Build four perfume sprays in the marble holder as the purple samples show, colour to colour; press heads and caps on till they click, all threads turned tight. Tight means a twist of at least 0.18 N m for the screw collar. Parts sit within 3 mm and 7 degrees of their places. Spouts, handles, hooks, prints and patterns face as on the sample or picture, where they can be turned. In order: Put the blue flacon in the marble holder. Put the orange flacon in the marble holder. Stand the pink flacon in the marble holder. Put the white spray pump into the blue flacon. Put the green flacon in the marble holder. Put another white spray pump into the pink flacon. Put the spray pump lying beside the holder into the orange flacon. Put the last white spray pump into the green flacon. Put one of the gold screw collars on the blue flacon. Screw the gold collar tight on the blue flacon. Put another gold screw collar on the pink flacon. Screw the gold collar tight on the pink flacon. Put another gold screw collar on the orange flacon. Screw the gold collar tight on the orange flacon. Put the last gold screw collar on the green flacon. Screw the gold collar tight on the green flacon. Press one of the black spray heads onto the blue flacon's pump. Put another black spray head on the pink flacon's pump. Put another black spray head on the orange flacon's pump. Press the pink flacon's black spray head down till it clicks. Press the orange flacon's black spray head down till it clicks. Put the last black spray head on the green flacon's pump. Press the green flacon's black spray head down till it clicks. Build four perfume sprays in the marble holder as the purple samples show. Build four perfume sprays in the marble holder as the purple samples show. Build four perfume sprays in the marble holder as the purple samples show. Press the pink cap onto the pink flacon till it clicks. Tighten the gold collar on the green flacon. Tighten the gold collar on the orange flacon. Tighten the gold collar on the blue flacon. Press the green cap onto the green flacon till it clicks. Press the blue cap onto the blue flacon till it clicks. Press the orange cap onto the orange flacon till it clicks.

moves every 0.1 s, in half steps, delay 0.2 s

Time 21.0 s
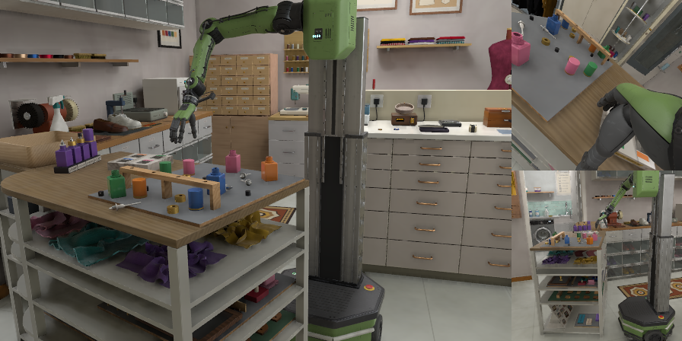C514 R429569679500600500459500409096t515488623i521606624m504606625r487607622e452463744

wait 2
Ri501500500r500489501
Ri502500500m501500500r500458494
Rm502500500r502437467
Rm502500500r503452448
Ri501500500r502481459
Rr501497481
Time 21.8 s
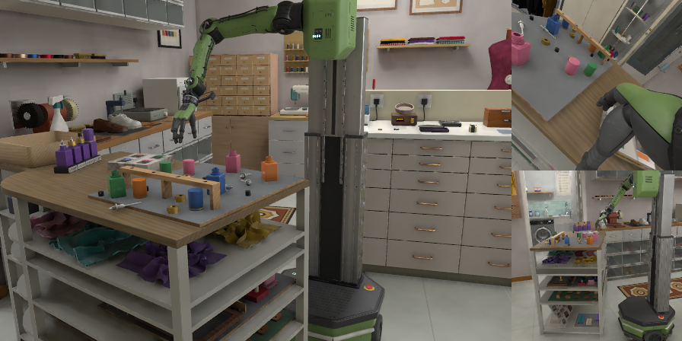C514 R429569679500600500459500409096t515488623i523605624m505606625r489548600e452463744

Rr500499493
Rt500501500i500499500m500499500r500500495
R491496496498502503500t500509501i500488501m500491500
R475490490495506511500t500511501i500485501m500488500
R455484484492510519500t500514501i500487500m500488500
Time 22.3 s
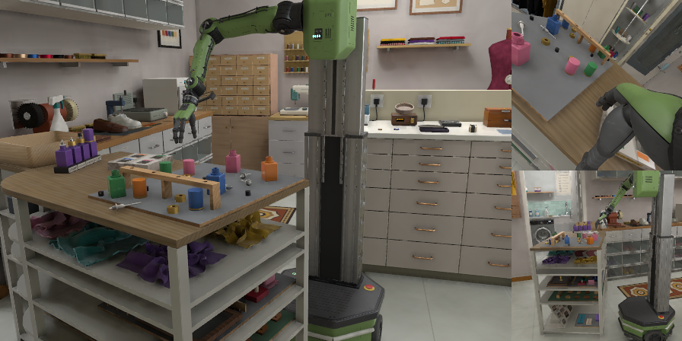C514 R429568679500600500459500409096t515489623i524604625m506605625r490540567e452463744

R439478479490514525500t500512500i500496500m500488500
R428472474488518528500t500505500i500495500m500495500
R424468469485520531500t500504500m500495500
R426466463485522531500t500506500i500497500m500498500
R429466458487524530500t501518499i500494500m500493499r500500497
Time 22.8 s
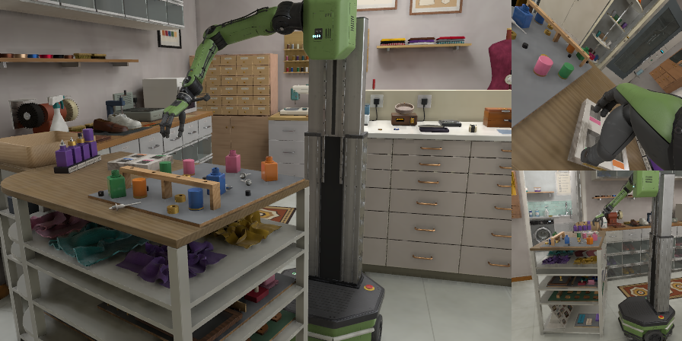C514 R415563674481598493451484414067t515506624i524587625m506588625r490540566e455470748

R435462447486528527500t500506500i500497500m500497500r500500499
R440458432488530524500t500495500i500501500m500501500r500500501
R453456414487528518500
R469456398489526512500
R485456389491520503500i500501500
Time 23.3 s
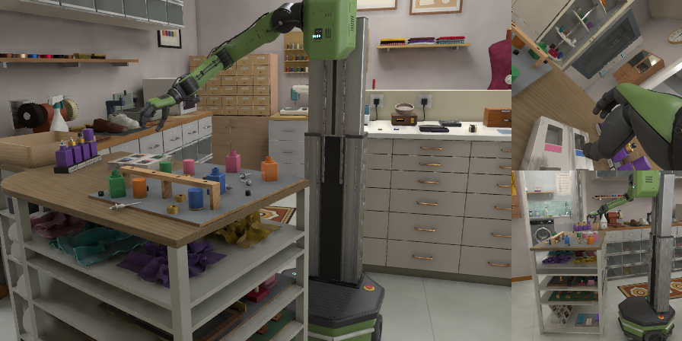C514 R397553661457590490439463430057t515512624i524584625m506585625r490540566e462491747

R501456386491514499500t500499500
R513458390493508495500
R526460393494504491500
R536464396495500489500
R542468398496496488500
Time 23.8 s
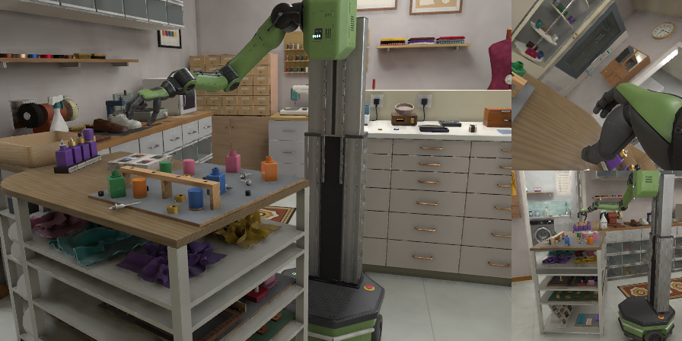C514 R397543633456589490430458442062t515509624i524585625m506586625r490540566e469513721

R550470401498494489500
R555472404499492487500
R560474408500490486500
R566476409502488487500
R571478413503486485500
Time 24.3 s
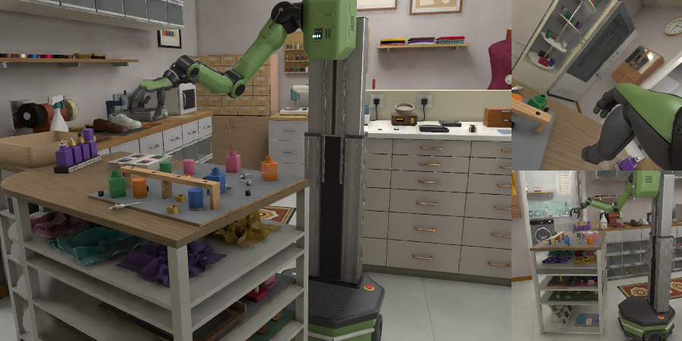C514 R409536608466593486428465440062t515509624i524585625m506586625r490540566e475517695

R577480415505484486500
R580480417505482486500
R584480422508482486500
R588480427509480487500
R590480431509478487500
